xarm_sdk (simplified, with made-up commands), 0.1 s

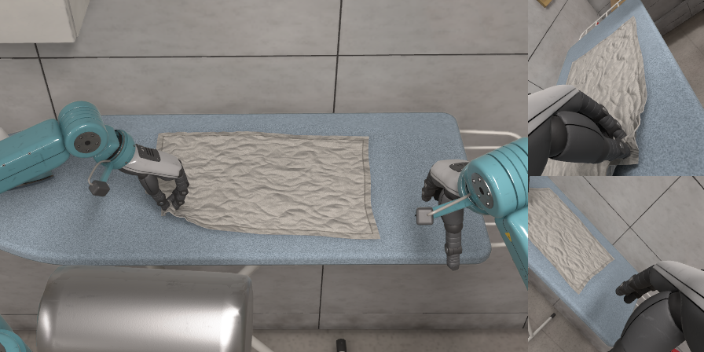R 556 -178 1113, 0 0 -100, 83 56 0, 96, tips 15 -12 123, 21 106 124, 4 106 125. L 554 295 911, 0 0 -100, -77 64 0, 0, tips 16 -49 124, 21 -64 125, 4 -59 126. Camera -108 -296 1847, 61 36 -71, 49 -87 -1
right.set_servo_cartesian([556.5, -177.6, 1113.3, 179.8, 0.2, 124.0])
right.set_gripper_position(850)
right.move_thumb(15.0, -12.0, 123.1)
right.move_index(21.2, 105.6, 124.3)
right.move_middle(4.0, 106.3, 125.3)
left.set_servo_cartesian([554.4, 295.3, 910.9, 179.8, -0.1, -129.7])
left.set_gripper_position(0)
left.move_thumb(15.9, -49.1, 124.0)
left.move_index(20.7, -63.8, 125.0)
left.move_middle(4.2, -59.1, 125.6)

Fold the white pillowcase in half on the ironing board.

right.set_servo_cartesian([556.6, -177.7, 1113.0, 179.8, 0.1, 124.1])
left.set_servo_cartesian([564.8, 291.5, 916.4, 179.9, -0.1, -129.6])
left.move_thumb(15.9, -58.7, 120.4)
left.move_index(20.5, -58.6, 123.4)
left.move_middle(4.4, -53.6, 123.6)
